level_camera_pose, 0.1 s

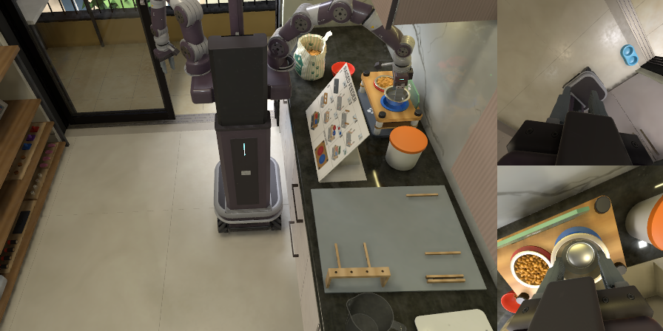R 582 1089 1287, 12 99 -2, -14 0 -99, 64. L -451 1196 1654, 0 100 1, 75 0 66, 36. Base. Camera 1260, -3 77 64, 100 4 0
R645772572512599498486500401064 L387799663500600501575500566036 B500500500

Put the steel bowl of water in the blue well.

R645772572512599498486500401074
